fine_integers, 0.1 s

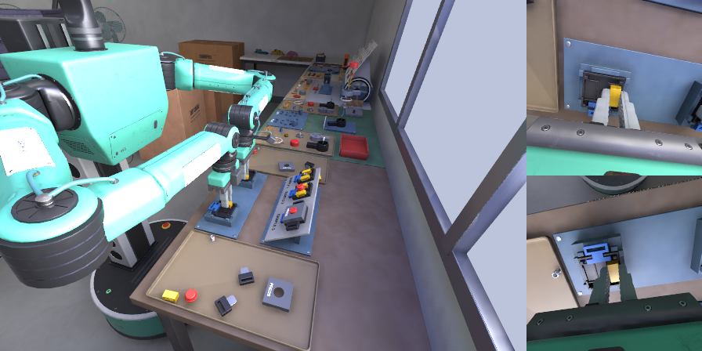R 470 -74 54, 0 -1 -100, -1 100 -1, 14. L 468 78 53, 1 0 -100, 1 -100 0, 14. Base. Camera 720 -558 521, -23 79 -57, 96 29 3
46954,-7400,5382,-135,31397,-84,1429,46834,7841,5307,31407,120,164,1429,0,0,0

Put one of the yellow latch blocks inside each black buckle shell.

46872,-7548,5303,-133,31391,-81,29,46900,7936,5228,31404,120,165,9,4,7,3
